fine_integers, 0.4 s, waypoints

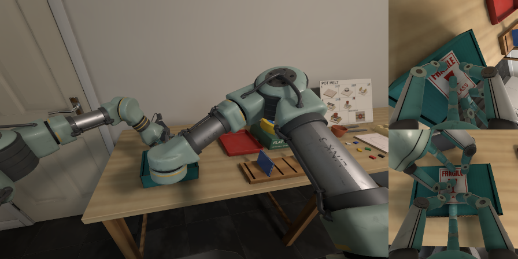R 525 9 100, 74 3 -67, -32 -86 -40, 14, tips 0 -15 146, 13 7 147, -14 8 146. L 600 6 91, 5 -53 -84, 3 -84 54, 28, tips 0 22 146, 19 -11 147, -18 -11 146. Camera 114 -15 482, 84 -15 -52, -18 -98 0
52501,870,9969,-25795,6854,-11266,1429,0,-1497,14623,1282,733,14657,-1373,759,14631,60010,575,9105,25753,538,550,2769,0,2163,14646,1948,-1107,14671,-1846,-1102,14636

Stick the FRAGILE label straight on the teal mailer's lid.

50264,740,10049,-26642,7081,-9875,1449,0,-1507,14623,1288,750,14654,-1416,791,14606,59955,677,8735,25780,551,502,3750,0,2181,14652,2149,-1396,14771,-2622,-1891,14934
